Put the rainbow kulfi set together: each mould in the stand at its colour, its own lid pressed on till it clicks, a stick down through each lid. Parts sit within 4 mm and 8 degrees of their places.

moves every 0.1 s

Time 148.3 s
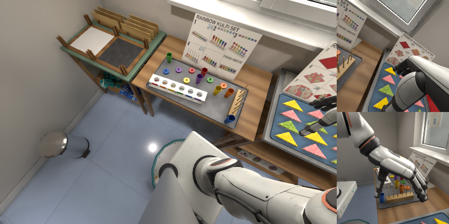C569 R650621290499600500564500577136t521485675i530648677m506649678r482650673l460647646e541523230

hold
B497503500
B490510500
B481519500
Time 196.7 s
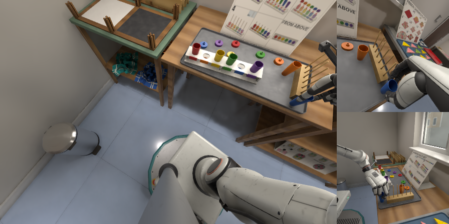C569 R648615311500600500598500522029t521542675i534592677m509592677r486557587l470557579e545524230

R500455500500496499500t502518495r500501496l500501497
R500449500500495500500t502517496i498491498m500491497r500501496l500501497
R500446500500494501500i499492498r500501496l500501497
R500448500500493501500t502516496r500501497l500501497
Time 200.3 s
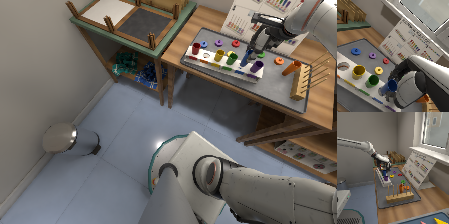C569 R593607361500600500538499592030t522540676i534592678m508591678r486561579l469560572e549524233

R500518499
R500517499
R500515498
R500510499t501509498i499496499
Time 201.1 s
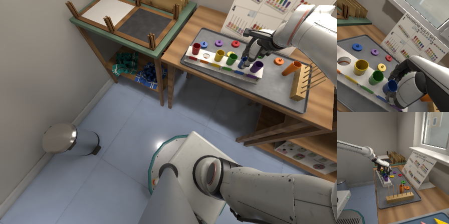C569 R593616361500600501538499592030t522540676i533592678m508591678r486561579l469560572e549524235

R500499499t500502500i500499500m500499500
Rt500499500i500501500m500501500
R500497499t500499500m500501500
R500489499t500498500i500502500m500502500
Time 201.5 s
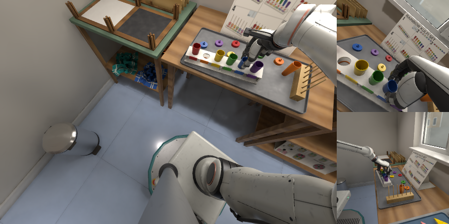C569 R593616360500600501538499592033t521538677i534594678m508593678r486561579l469560572e549524234

R502479499t500498500i500503500m500502500
R511477499500498500500t500495500i500506500m500507500r500499502l500499502
R521482498500495500500t500490500i500510500m500511500
R535487497500492500500t500492500r500497508l501497507
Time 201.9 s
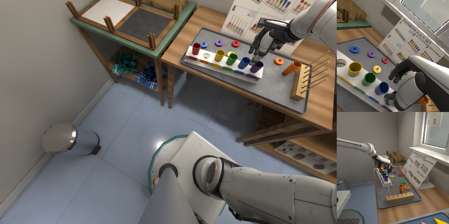C569 R599607360500600501533499594051t521531677i534603678m509602678r486560581l468559574e549524234

R545490497500490500500r500498506l502496506
R550494497499488500500l501498507
R551497496499487500500r500498505l501499505
R550498496500486500500l500501504
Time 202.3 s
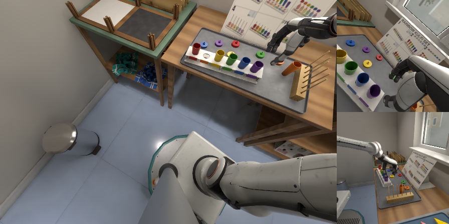C569 R620604359500600500515500599056t521528677i534605678m508605678r486557590l470555583e556525243

R551499496500485500500r500499504l500500503
R552500496500485499500r500500502
R550502496500486499500r500501502
R548504496500487500500l501500500
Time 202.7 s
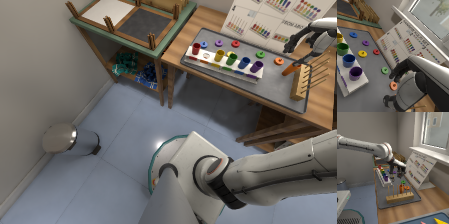C569 R641607360500600500493500600056t521528677i534605678m508605678r486557593l469555585e571532257

R545508496500488500500
R535512496500490500500
R523514497500493499500
R511509498500496499500
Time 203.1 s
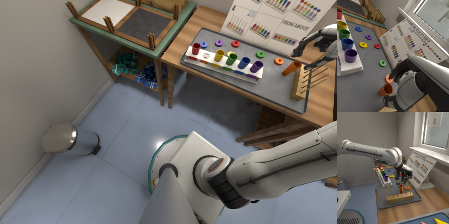C569 R654611356500600501478499598056t521528677i534605678m508605678r486557593l470555585e585539260

R502503500
R499499500
hold
hold
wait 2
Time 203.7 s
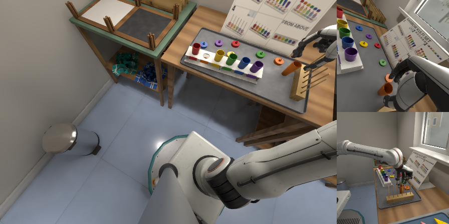C569 R655612359500600501479499598056t521528677i534605678m508605678r486557593l470555585e586541265

hold
R499498499
hold
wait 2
R500506500t500501500i500499500m500499500
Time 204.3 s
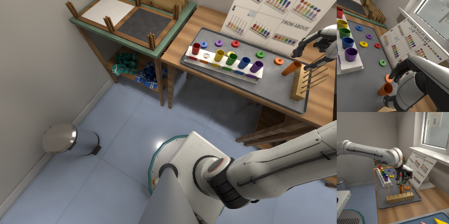C569 R655612359500600501479499598056t521528677i534605678m508605678r486557593l470555585e586540265

R500512501t500507499i500497499m500496499r500500499l500500499
R499516501t500502500i500498500m500497500r500500501l501500500
R499514500t500504500i500498500m500498500r499500500l500500499
R499511499t501510499i499494500m500495499r500501497l500501497
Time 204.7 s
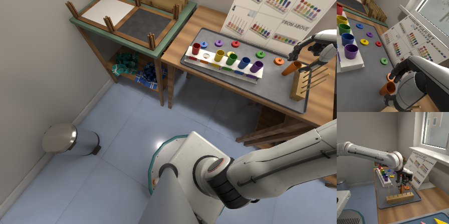C569 R655618360500600500479500598049t521532676i534603678m508602678r486557594l470556584e586541265

R500507499t500501500i500499500m500499500r500501500l500500501
Rt500497500r500500501
R500501499l500499502
Rr500500501
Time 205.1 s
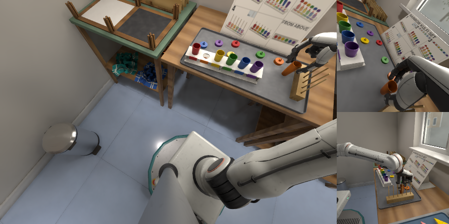C569 R655621360500600501479499598047t521532676i534602678m508601678r486557593l470555585e586541265

hold
Rt500502500i500498500m500497500
Rt500508500i500492500m500495500
Rt500509500i500490500m500495500
Rt500503500i500495500m501495500
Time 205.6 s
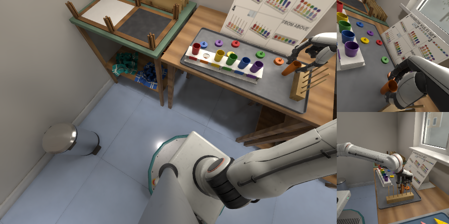C569 R655621360500600501479499598034t521539676i534594678m508595678r486557594l469555585e586541265

Rt500498500m501495500
Rt501508498i499496499m500496498r500500498l501501498
Rt502519496i499491498m499493497r500500496l501501496
Rt501518496r500500496
